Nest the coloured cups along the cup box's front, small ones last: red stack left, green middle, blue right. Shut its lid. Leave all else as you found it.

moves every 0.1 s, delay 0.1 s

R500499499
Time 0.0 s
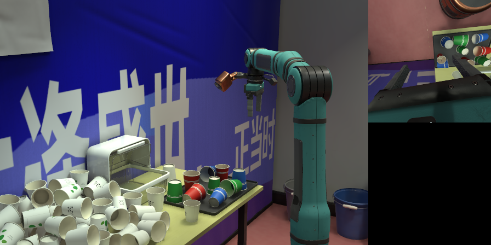C514 R572613760500600500459500409110

R499494497
R496488495
R484485488501499501500
R468487479501498502500
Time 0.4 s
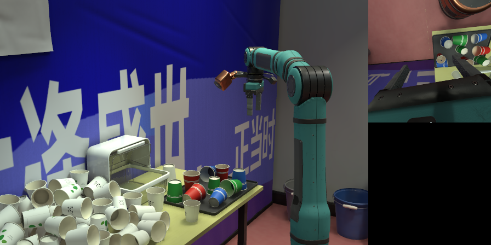C514 R571611760500600500459500409110

R453495471502498503500
R446505468502497504500
R446517470
R450527472501497504500
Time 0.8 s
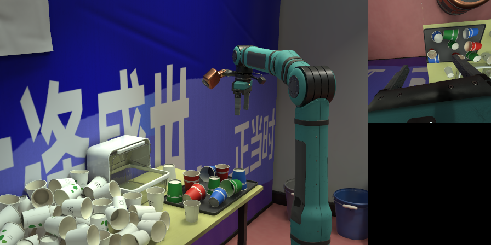C514 R555611750497600502461501408110

R462530479
R478527486
R492518493
R498509497
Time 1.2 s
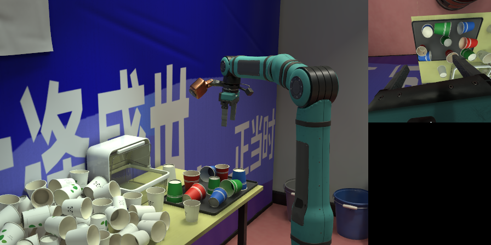C514 R543621744494600503463500407110

hold
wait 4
R501498498
R501497498
hold
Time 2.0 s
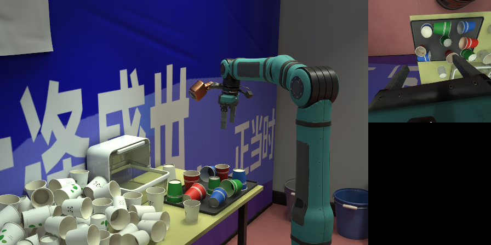C514 R542622744494600502463500407110

hold
hold
R497492497500499501475
R491488494501499502500
R475494487504500510500
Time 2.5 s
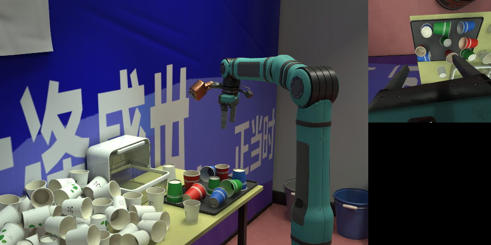C514 R542622743494600502463500407100

R459509481507500518500
R448525477510497526500
R445536477511493529500
R447544478510491531500
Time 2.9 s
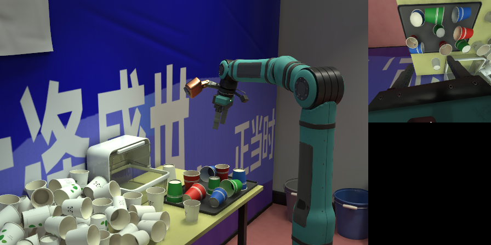C514 R530623738477597509465500406085

R450547480509490531500
R454550482508491530500
R459552484507493527500
R470553488505497520500
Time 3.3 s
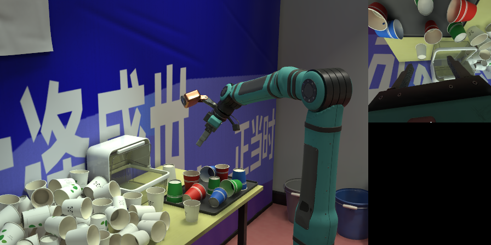C514 R512639731443581514476500403085

R480551492503499514500
R491540495
R497528497
R500514498
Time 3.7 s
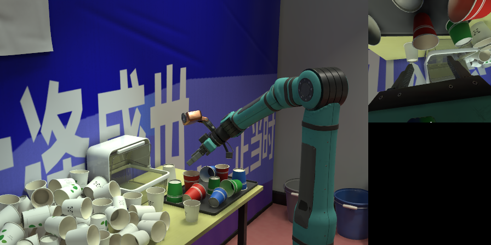C514 R504657728428567515479500402085

hold
hold
hold
R500504500
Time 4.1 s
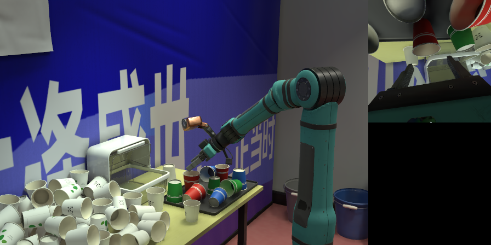C514 R504661728427567515479500402085

R500510500501500500500
R500516500
R501518499
R501515499
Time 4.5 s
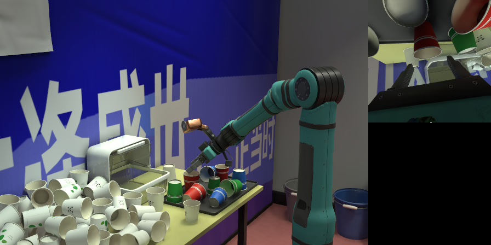C514 R503664728427567516479500402085

R501510499
hold
hold
hold
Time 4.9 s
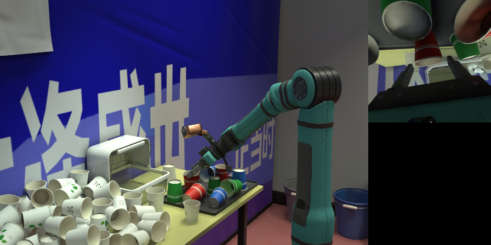C514 R503669728427567516479500402085

R500499499500500500478
hold
hold
hold
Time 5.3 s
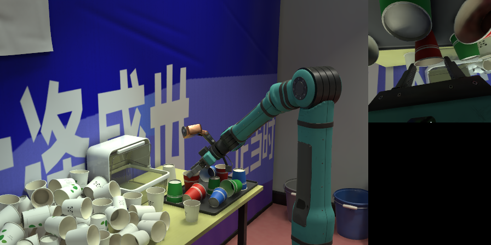C514 R503669728427567516479500402069

hold
hold
hold
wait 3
R501489499
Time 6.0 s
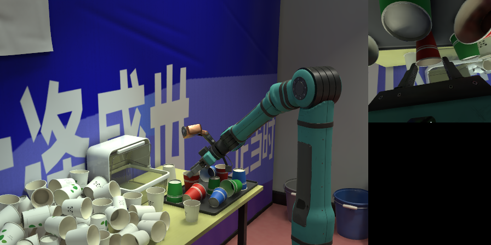C514 R503669728427567516479500402064

R500478498
R498457496
R493442492
R480437483
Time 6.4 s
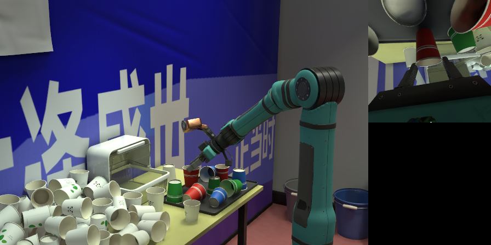C514 R503660728427567516479500402064

R467443473500500500500
R451461463
R441477459500498500500
R434491458500496500500
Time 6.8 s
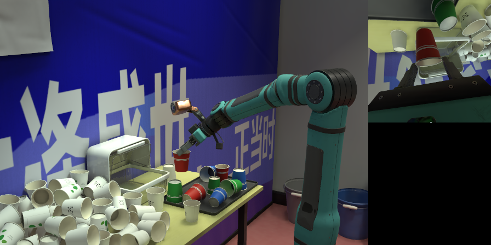C514 R491642719428568516479500402064

R430498460500494500500
R428503462500493501500
R428505465500493502500
R433507469500493502500
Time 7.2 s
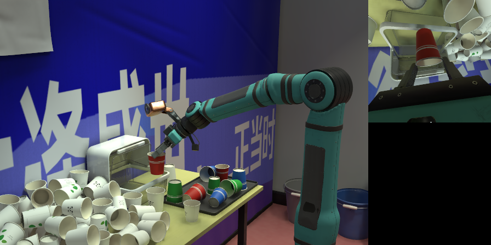C514 R466642705428568511485501401064

R441509475500494502500
R458511483500495501500
R474511490
R489507495
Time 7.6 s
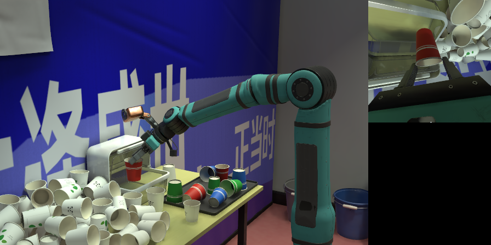C514 R447645697426567507492501400064

R496503498499499501500
R500500499
hold
hold
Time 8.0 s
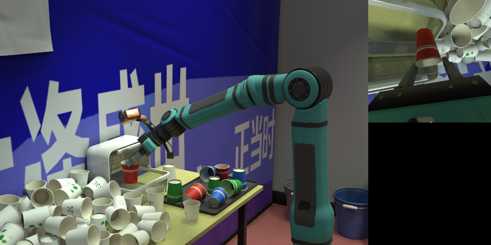C514 R445647696426567505493500400064

hold
R500509500
R500519501
R499534501
R500542501
